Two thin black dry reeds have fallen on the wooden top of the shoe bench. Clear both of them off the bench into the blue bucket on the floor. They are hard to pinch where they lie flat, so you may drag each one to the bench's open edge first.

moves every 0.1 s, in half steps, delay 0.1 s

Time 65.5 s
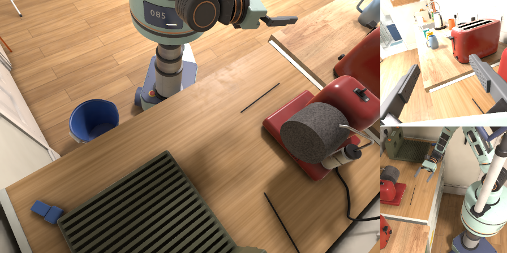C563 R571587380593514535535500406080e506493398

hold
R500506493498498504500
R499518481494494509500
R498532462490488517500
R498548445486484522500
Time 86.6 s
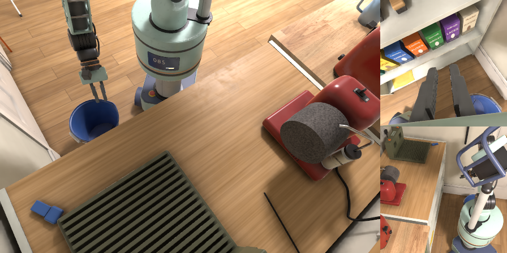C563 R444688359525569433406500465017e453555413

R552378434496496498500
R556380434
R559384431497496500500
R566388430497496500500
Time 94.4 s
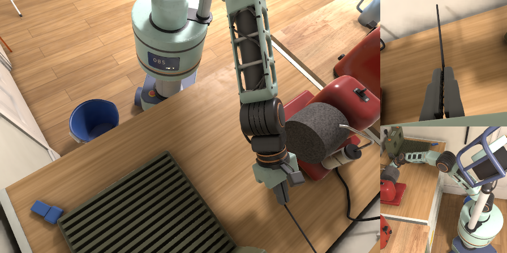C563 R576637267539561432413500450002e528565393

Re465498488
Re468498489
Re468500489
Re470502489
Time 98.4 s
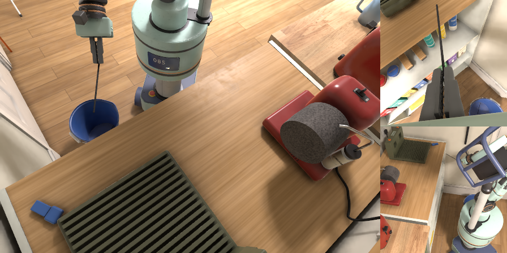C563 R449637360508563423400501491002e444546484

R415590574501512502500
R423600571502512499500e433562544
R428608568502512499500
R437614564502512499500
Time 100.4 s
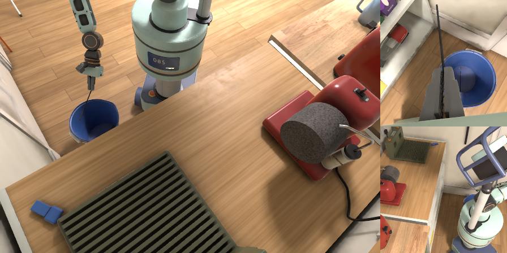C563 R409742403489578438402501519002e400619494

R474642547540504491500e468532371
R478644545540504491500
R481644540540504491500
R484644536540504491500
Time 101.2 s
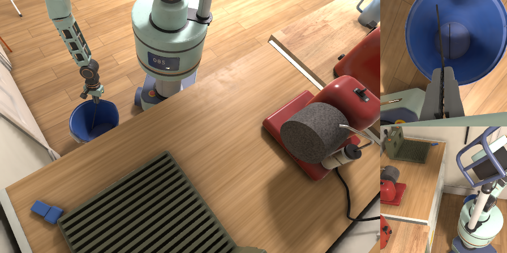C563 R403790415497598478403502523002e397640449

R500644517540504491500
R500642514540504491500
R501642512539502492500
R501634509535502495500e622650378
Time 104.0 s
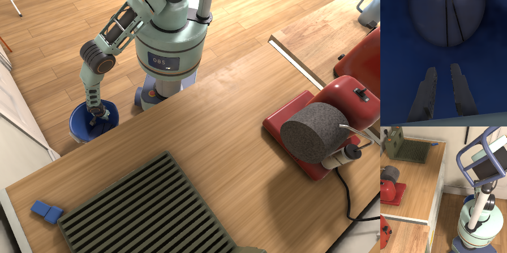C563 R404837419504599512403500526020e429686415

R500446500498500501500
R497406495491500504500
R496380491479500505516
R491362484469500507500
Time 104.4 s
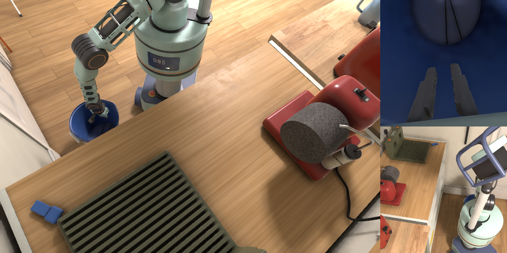C563 R403824418502600507403500526020e419671415

R488354476461500510533
R484352470456500511500e396368676
R479352463453500513540e421386687
R473352458453500513540e445404690
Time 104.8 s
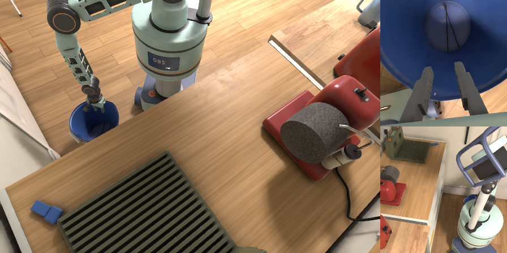C563 R401797413495598481403500526070e400648439

R469354456453500513523e466418685
R469368459456500511500
R471384462462500509500
R475410468469500507500
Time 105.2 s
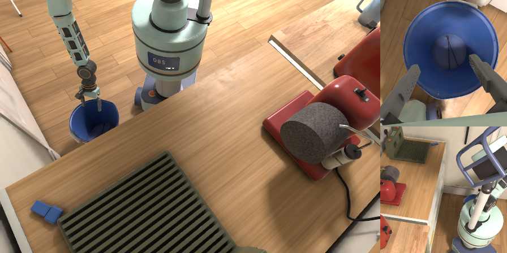C563 R396776406489591459403500526080e396636467

R481432477477500506500
R490460485485500503500
hold
R499494498
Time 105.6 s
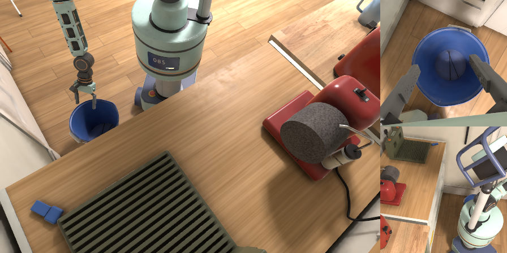C563 R394769404487587452403500526080e396634477

hold
hold
hold
hold
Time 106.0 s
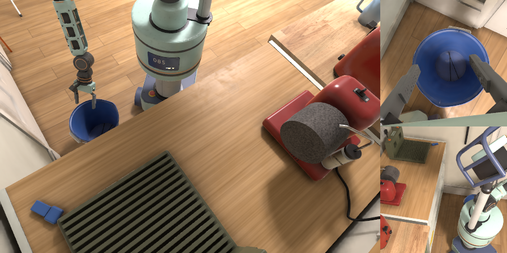C563 R394769404487587452403500526080e396634478

hold
hold
hold
hold
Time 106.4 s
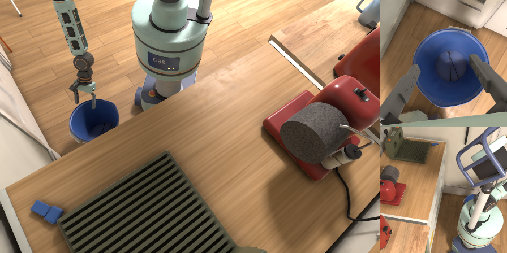C563 R394769404487587452403500526080e396634478

hold
hold
hold
hold
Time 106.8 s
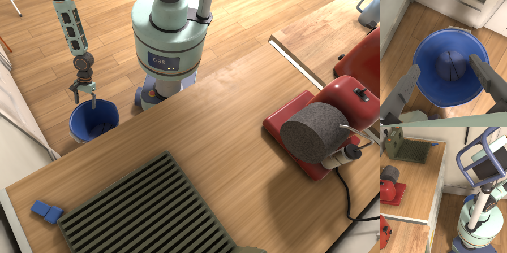C563 R394769404487587452403500526080e396634478

done
